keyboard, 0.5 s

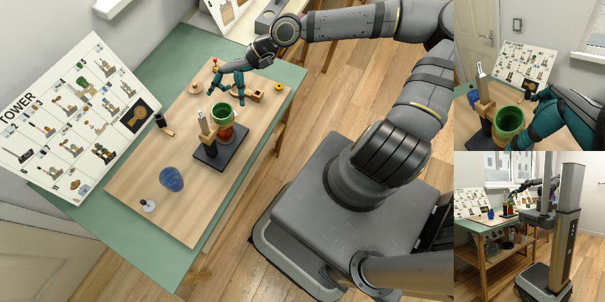R -45 539 420, -25 81 -53, -91 -1 42, 60, tips 13 -10 103, 14 87 104, 5 39 73. Base. Camera 1486, -7 90 43, 100 8 0

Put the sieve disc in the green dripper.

> a8 r8 s5 k1 e1 j1 x9 thumb 0 8 1 index -1 -9 1 middle 0 -1 -3
